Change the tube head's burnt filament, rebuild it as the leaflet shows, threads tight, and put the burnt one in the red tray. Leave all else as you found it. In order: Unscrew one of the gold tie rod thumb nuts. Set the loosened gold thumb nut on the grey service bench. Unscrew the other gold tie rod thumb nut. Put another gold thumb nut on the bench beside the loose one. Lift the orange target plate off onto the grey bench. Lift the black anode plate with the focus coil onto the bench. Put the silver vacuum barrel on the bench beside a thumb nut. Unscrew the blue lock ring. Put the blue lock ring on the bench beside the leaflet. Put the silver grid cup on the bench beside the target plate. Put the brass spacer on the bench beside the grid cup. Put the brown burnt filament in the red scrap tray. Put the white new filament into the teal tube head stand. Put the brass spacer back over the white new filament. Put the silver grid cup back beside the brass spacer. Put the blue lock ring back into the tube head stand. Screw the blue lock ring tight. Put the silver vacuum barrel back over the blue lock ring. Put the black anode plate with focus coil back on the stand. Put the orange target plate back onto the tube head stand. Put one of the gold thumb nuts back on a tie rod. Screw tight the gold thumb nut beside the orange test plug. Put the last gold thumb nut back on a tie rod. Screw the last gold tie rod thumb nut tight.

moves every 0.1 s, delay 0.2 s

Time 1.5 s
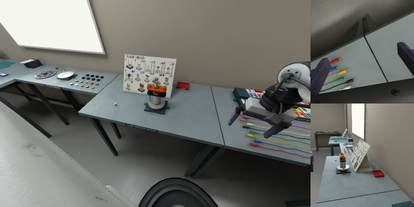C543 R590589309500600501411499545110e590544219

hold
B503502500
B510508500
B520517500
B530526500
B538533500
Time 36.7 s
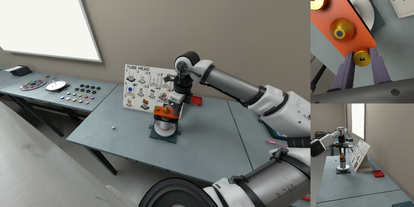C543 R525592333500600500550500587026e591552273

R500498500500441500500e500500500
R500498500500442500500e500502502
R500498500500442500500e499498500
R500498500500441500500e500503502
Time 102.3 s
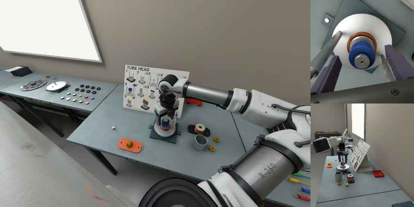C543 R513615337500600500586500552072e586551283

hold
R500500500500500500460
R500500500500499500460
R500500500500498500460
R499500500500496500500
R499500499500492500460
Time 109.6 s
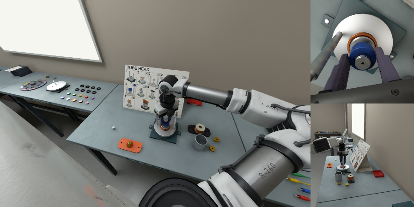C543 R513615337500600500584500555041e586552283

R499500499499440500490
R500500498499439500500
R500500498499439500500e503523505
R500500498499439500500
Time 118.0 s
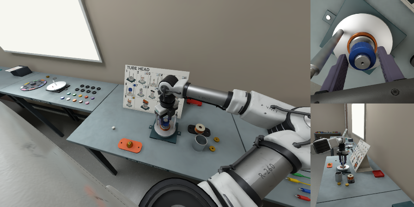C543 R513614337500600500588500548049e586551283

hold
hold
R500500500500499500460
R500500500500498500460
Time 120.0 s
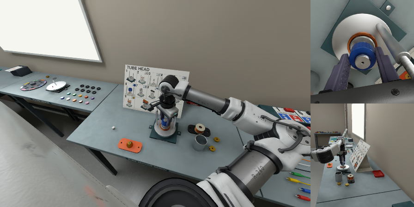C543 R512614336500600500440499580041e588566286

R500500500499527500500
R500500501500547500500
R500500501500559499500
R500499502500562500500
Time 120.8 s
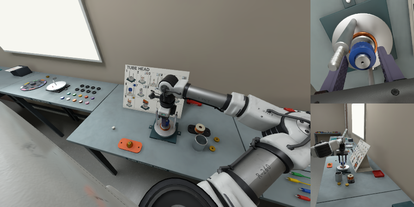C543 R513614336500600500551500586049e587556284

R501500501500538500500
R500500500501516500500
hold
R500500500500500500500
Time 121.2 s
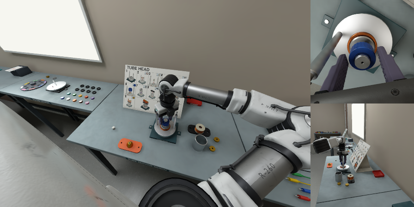C543 R513614337500600500589500546049e586551283

hold
hold
R500500500500499500460
R500500500500498500460
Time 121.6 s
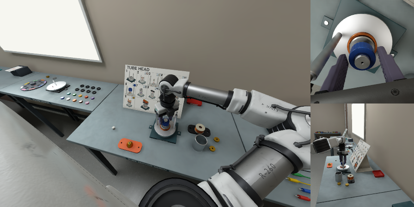C543 R513614337500600500589500546049e586551283

R500500500500495500460
R500500500500490500500
R500500500500472500490
R499500500500454500490
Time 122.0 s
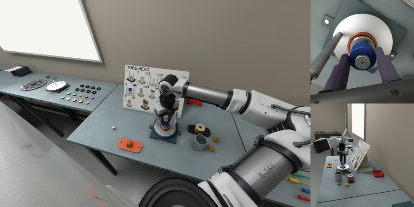C543 R513614337500600500587500550041e586552283

R499500499500442500490
R500500499500440500500
R500500499500439500500
R500500499500439500500
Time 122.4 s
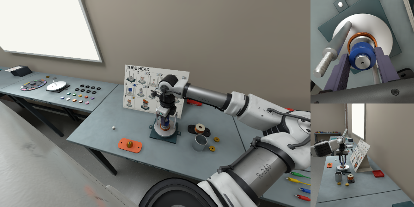C543 R512614336500600500531500595041e587558284

R500500499499439500500
R501500499499443500500e502520504
R501500499500463500500
R501500500500484500500
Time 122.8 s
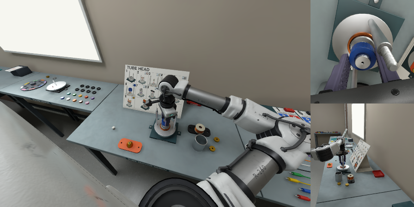C543 R512614336500600500452500588041e588566286

hold
R500500500
hold
R500500500500502499510
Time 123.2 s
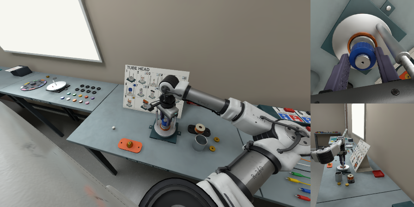C543 R513614336499600500440499580041e588567286

R500500500500504500509
R500500500500516500500
R500500501499537500500
R500500501500554500500
R500500502500561500500
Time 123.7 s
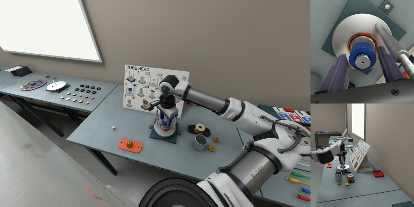C543 R512614336500600500452499588050e588565286

R500500501500562500500
R500500502500562500500
R501500501500562500500
R501500501501562500500
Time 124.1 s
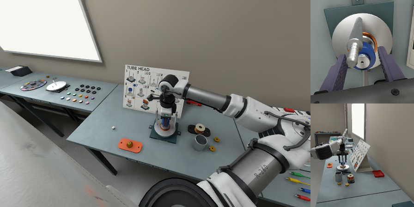C543 R512614336500600500522500598050e587560285

R501500500501549500500
R501500500500527500500
hold
hold
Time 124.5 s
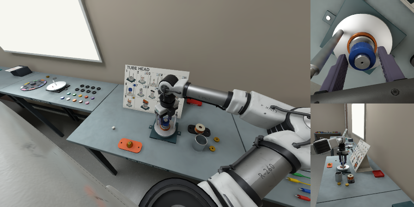C543 R513614337500600500585500552050e586552283

hold
R499500500500498500460
R499500500500497500460
R499500500500495500460
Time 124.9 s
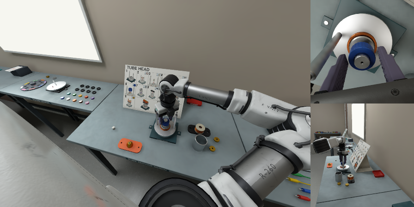C543 R513614337500600500589500545050e586551283

R500500500500491500500
R500500500500473500490
R499500499500453500490
R499500499500442500490
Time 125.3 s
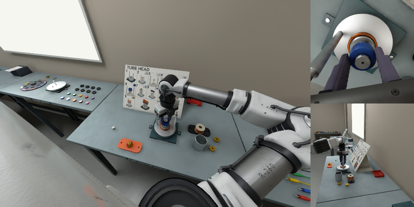C543 R513614337500600500584500554041e586552283

R499500499500440500500
R500500499500439500500
R500500499500439500500
R500500499500439500500
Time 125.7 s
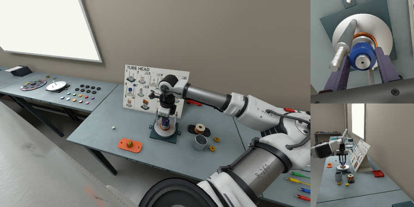C543 R512614336500600500521500598041e587558285

R500500499500443500500e501518504
R500500499500463500500
R500500500500484500500
R500500500
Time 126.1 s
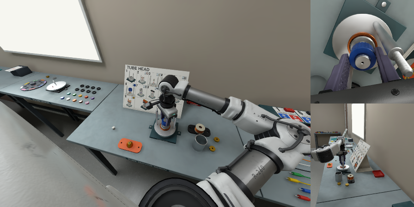C543 R512614336500600500442500582041e588567286

hold
hold
R500500500500502500510
R500500500500508500508
R500500501500527500500
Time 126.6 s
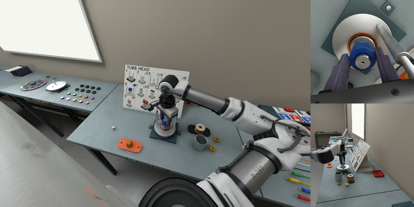C543 R512614336500600500440500580041e588567286

R500500501500547500500
R500500501500559500500
R500500502500562500500
R501500502500562500500
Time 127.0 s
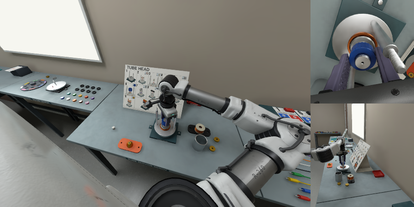C543 R512614336500600500480500598041e588562285

R501500501500562500500
R501500501500562500500
R501500501500558500500
R501500501500538500500
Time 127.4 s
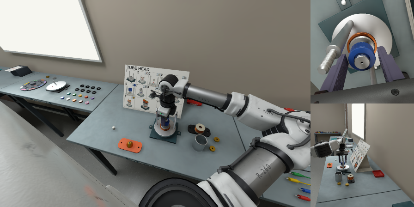C543 R513614336500600500560500580049e587554284

R500499500500516500500
hold
R500500500
hold
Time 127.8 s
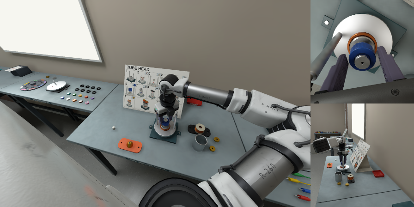C543 R513614337500600500589500546049e586551283

R500500500500499500460
R500500500500499500460
R500500500500497500460
R500500500500495500500
R499500499500482500460
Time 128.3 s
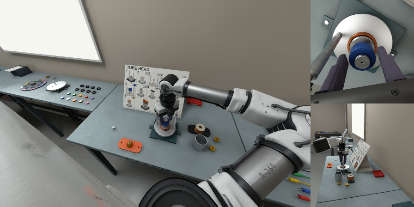C543 R513614337500600500588500547047e586551283

R500500499500462500490e503516504
R499500499500446500490
R500500499500440500490
R500500499500439500500
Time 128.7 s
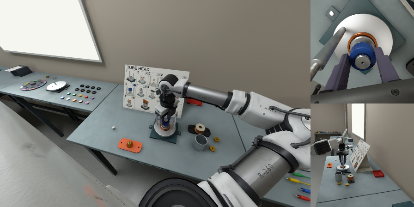C543 R513614336500600500567500574040e587554283

R500500498500439500500
R500500498500440500500
R501500498500440500500
R501500499500452500500
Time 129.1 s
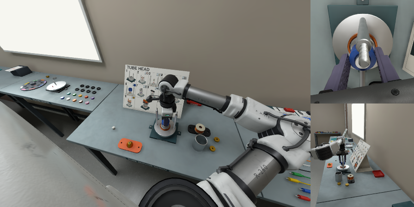C543 R512614336500600500490500599040e588561285

R501500499500474500500
R500500500500492500500
hold
hold
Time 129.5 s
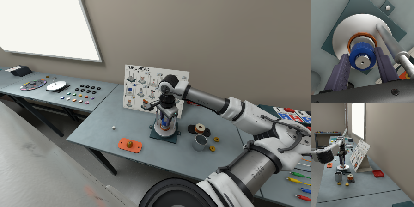C543 R512614336500600500440500580040e588566286

R500500500500502500510
R500500500500508500509
R500500500500527500500
R500500501500547500500
R500500501500559500500
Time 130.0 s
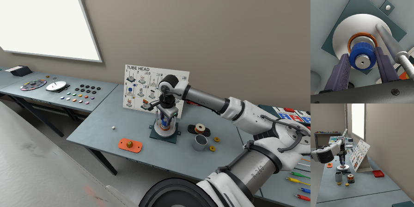C543 R512614336500600500446500584040e588565286

R500500502500562500500e498486498
R500500501500562500500
R501500502501562500500
R501500501501562500500
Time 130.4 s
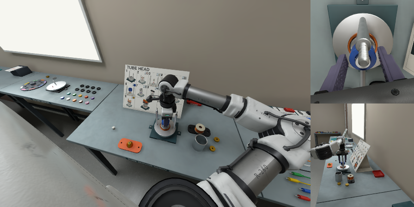C543 R512614336500600500522500597049e587559285

R501500501500558500500
R501500500500538500500
R501500501500516500500
hold
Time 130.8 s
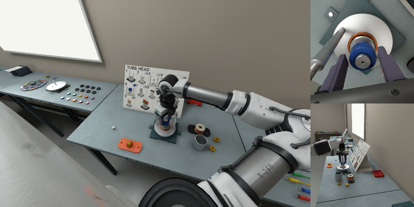C543 R513614337500600500586500551049e586552283

R500500500
hold
R500500500500499500460
R500500500500498500460
R499500500500497500460
